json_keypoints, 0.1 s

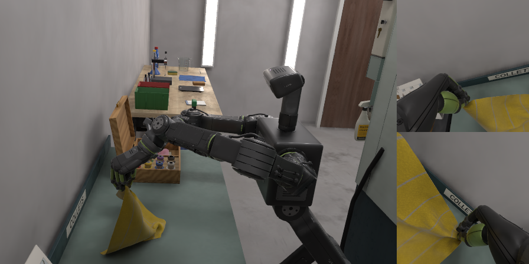R 601 40 125, 4 8 -100, 98 17 5, 0, tips 14 40 125, 22 51 126, 6 53 126, -10 43 56, -22 42 51. L 581 241 252, 11 -7 -99, -92 -37 -8, 0, tips 15 -45 124, 24 -49 125, 6 -46 125, -10 -43 56, -22 -42 51. Base. Camera 439 1202 792, -8 -93 -35, -100 6 7
{"right": {"points": [596.9, 31.1, 244.5, 591.5, 38.4, 124.5, 611.2, 41.8, 125.5], "thumb": [13.7, 39.7, 125.1], "index": [22.4, 51.0, 125.8], "middle": [6.1, 52.7, 126.2], "ring": [-10.5, 42.8, 55.5], "little": [-22.0, 42.1, 50.6]}, "left": {"points": [567.6, 249.4, 371.1, 571.7, 237.4, 251.3, 590.2, 244.9, 252.9], "thumb": [15.4, -44.7, 123.9], "index": [23.5, -48.5, 125.2], "middle": [5.8, -46.4, 125.2], "ring": [-10.5, -43.3, 55.7], "little": [-21.8, -41.6, 51.0]}, "base": [0.0, 0.0, 0.000]}

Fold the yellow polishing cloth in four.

{"right": {"points": [593.2, 0.1, 280.3, 588.3, 8.8, 160.3, 608.0, 12.0, 161.4], "thumb": [19.3, 75.2, 106.7], "index": [19.0, 34.0, 117.2], "middle": [4.6, 35.0, 115.6], "ring": [-10.7, 43.1, 55.2], "little": [-21.4, 41.4, 51.1]}, "left": {"points": [570.4, 233.3, 386.9, 573.4, 223.3, 267.0, 592.5, 228.9, 268.6], "thumb": [19.1, -75.0, 107.6], "index": [18.3, -31.6, 116.9], "middle": [3.9, -30.9, 115.0], "ring": [-10.7, -43.6, 55.4], "little": [-21.4, -41.6, 51.1]}}
